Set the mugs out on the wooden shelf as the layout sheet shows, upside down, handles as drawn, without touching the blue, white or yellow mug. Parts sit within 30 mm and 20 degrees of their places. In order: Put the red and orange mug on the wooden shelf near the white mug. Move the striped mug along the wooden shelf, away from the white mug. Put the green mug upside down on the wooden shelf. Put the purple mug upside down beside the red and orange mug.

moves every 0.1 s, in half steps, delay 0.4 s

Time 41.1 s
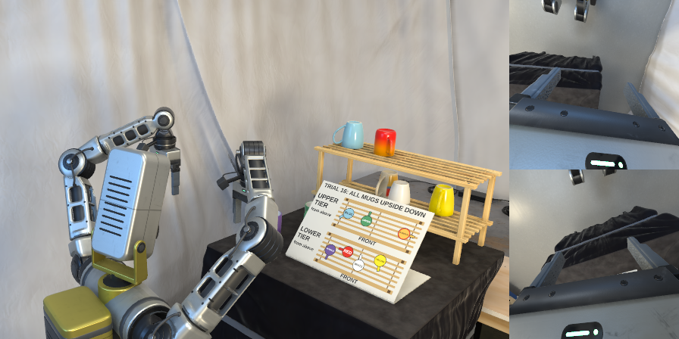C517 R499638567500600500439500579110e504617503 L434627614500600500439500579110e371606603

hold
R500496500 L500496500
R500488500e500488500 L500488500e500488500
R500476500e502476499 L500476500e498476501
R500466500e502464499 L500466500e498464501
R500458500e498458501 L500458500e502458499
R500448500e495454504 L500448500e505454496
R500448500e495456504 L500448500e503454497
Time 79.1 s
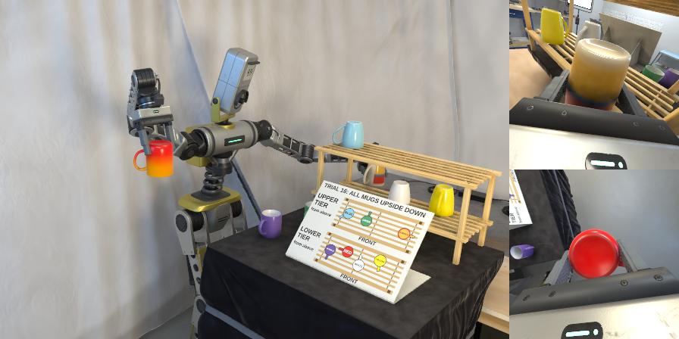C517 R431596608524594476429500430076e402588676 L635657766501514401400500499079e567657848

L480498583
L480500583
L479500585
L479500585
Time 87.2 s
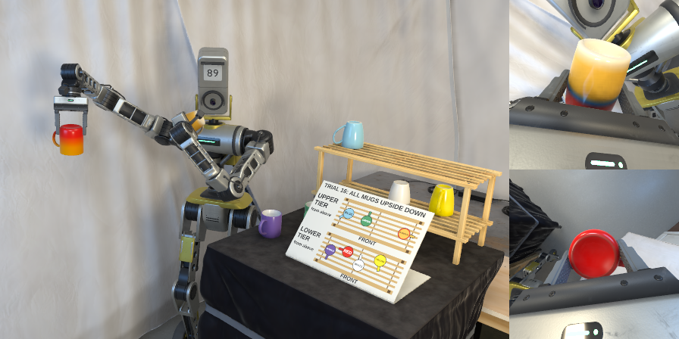C517 R340602681502596471403495475076e350582760 L437600734501505600551586495079e481652693

hold
R501498502 L504496499500500503500
L522482498498494517500
L542464497495488532500
L562450493494484546500
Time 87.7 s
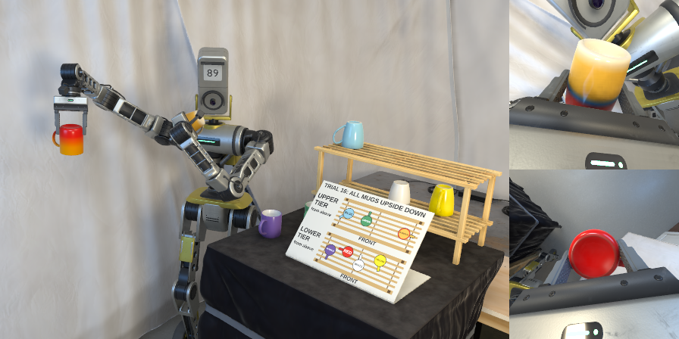C517 R340602681503596471403495475076e350582760 L437600734501505600551586495079e481652693

L573442492493482558500
L579444489494482562500
L581446488495484563500
L581450485495484563500
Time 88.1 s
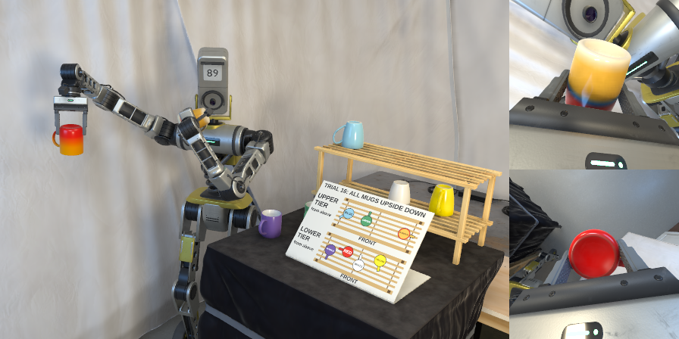C517 R340602681503596472403495475076e350582760 L441596733496506600540591496079e483652692

L583454484494486565500
L584458483495488566500
L584462483496488565500
L586464482498490564500
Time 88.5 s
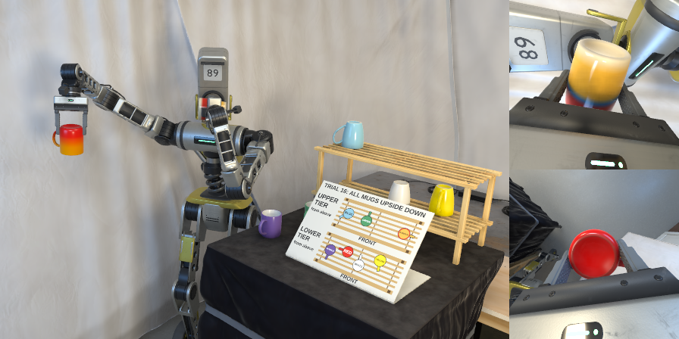C517 R340602681503596472403495475076e350582760 L460583730478505597491599493079e488650689

L589466482496490565500e495490497
L592468479498492567500
L590470478499492565500
L592474477500492567500
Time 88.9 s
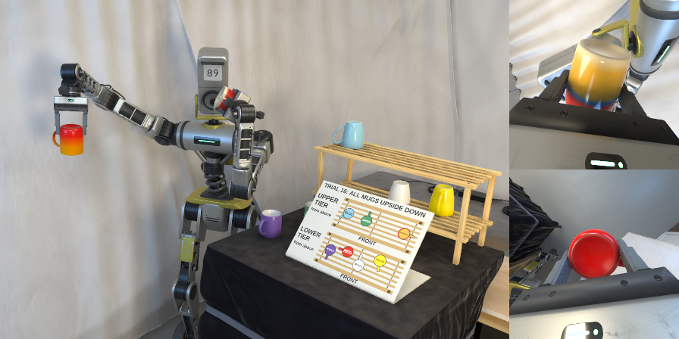C517 R340602681503596472403495475076e350582760 L478574726468494594446583486079e491648687

L595476477500494567500
L598478474500496567500
L598480474502496566500
L601482475505496566500
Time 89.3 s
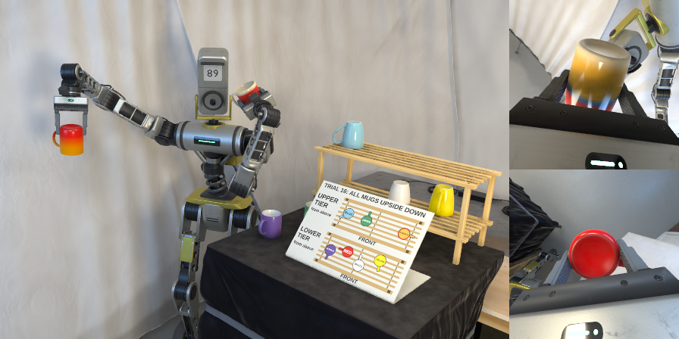C517 R340602681503596472403495475076e350582760 L498568721467480592414547480079e491645686

L604484472506496567500
L605486471506498567500e489444493
L607490472506500567500e485430494
L608492471508500566500e498440494
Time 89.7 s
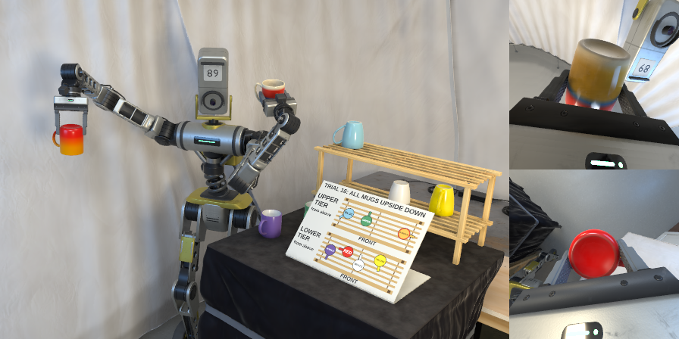C517 R340602681503596471403495475076e350582760 L519564716477464591403501476079e491641685

L610494470510500566500e505438493
L613498467512502565500e510430497
L616500468512504565500e519434498
L617502466515506565500
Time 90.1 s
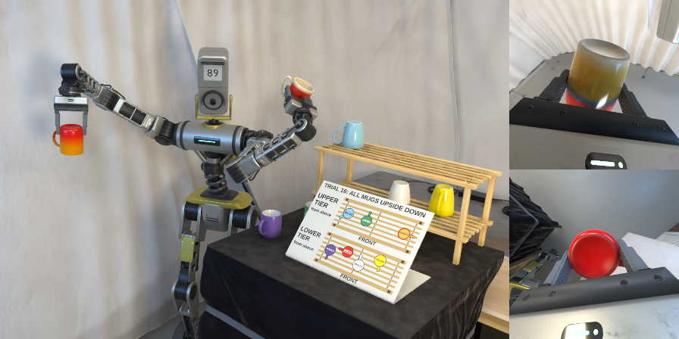C517 R340602681503596471403495475076e350582760 L543562710496454588415455473079e489630683

L619506465516508564500
L620510464518508563500
L621512465519510564500
L623514464521512563500
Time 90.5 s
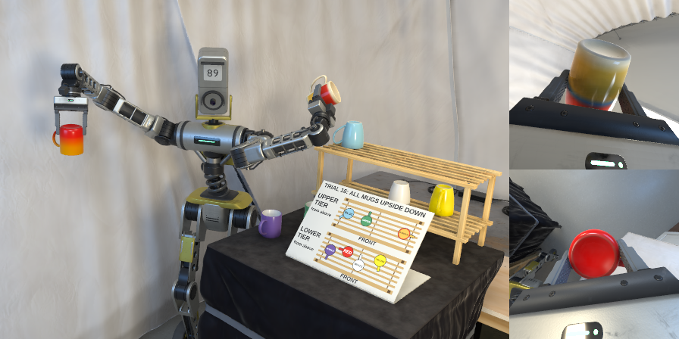C517 R340602681503596472403495475076e350582760 L567563702521450584446422468079e492617682

L625518463524516561500
L626522461525518559500
L629526462527520558500
L629530462530522556500
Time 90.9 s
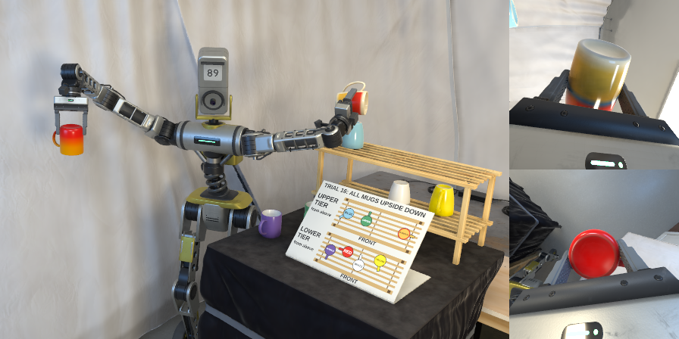C517 R340602681503596472403495475076e349582760 L594566695549457575485410458079e501606682

L629534462532526552500
L627536463532530549500
L627540466535532546500
L626544467538536544500
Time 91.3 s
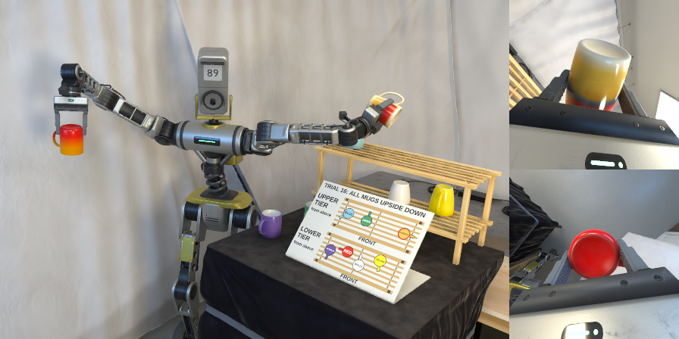C517 R340602681503596472403495475076e350582760 L621573686574472560518421441079e514596685

L622550470540538540500
L616554475541540531500
L607556479542542525500
L594554485541540521500
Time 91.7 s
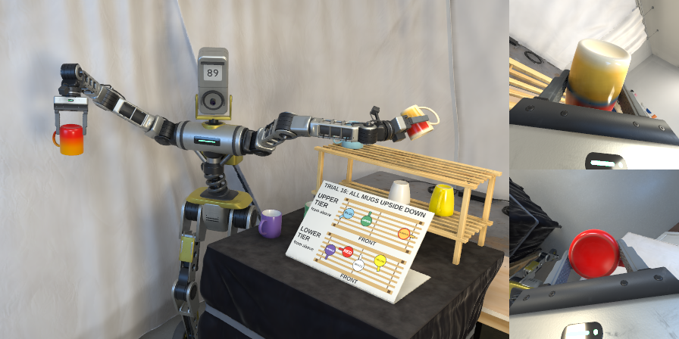C517 R340602681503596472403495475076e350582760 L649583678592491537528448419079e532590691

L579548492538538515500
L557534497529530507500
L537520501520520502500
L517506499510510500500
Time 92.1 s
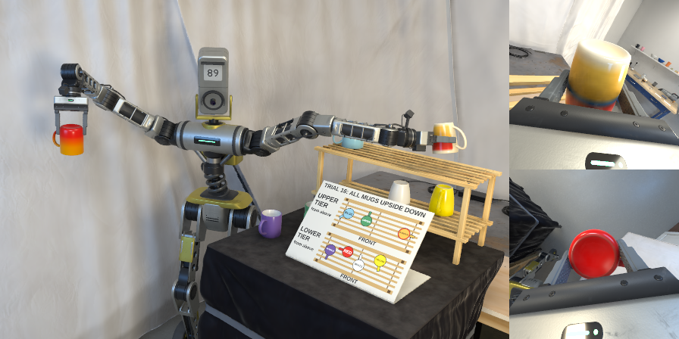C517 R340602681503596472403495475076e350582760 L673597673599508509510480402079e552591701

hold
hold
L498494501500500500500
hold
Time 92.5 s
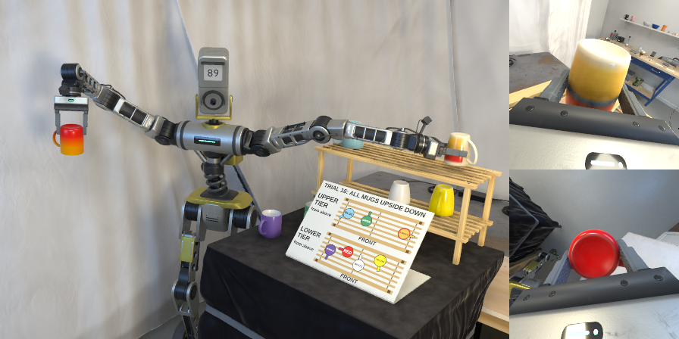C517 R340602681503596472403495475076e350582760 L684605673599514492492500400079e566597711

hold
L500510500
L500522500
L501528502
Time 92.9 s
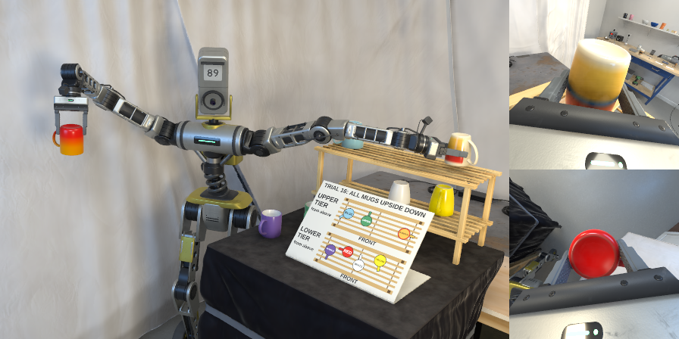C517 R340602681502596472403495475076e350582760 L684605672599514491491500400079e567598712

L500526500
L498522501
L498514501
hold
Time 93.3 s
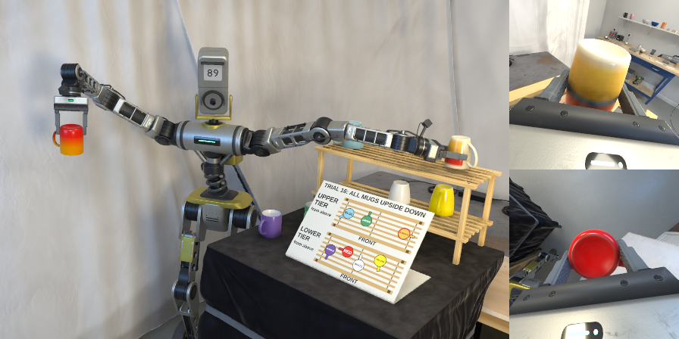C517 R340602681503596472403495475076e350582760 L684607672599514491491500400079e566598711

L500502503
hold
hold
L500498500
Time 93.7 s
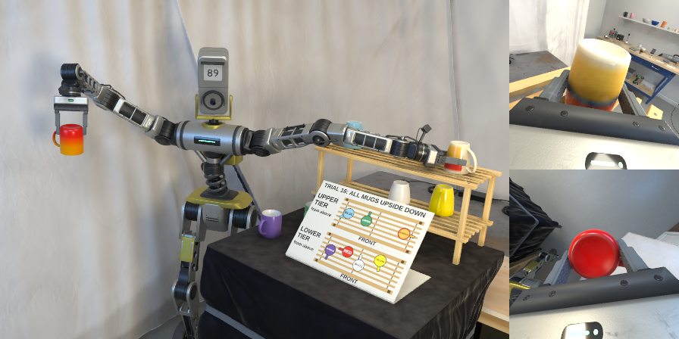C517 R340602681503596472403495475076e350582760 L684612672599514491491500400079e565600709

hold
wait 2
L500500500500500500521
L498502501
L500504503
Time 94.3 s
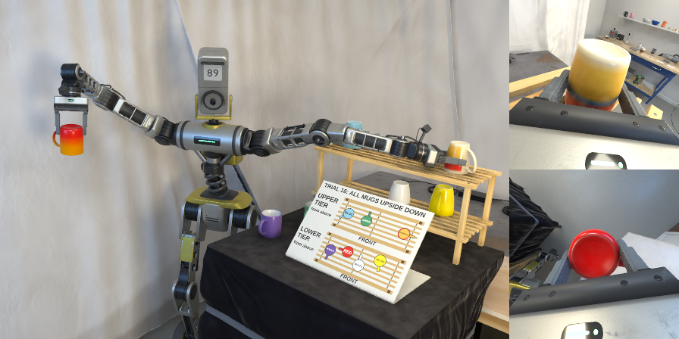C517 R340602681503596472403495475076e349582760 L684612672599514491491500400079e565600709

hold
hold
L498500501
R504502502502506499500 L493498501
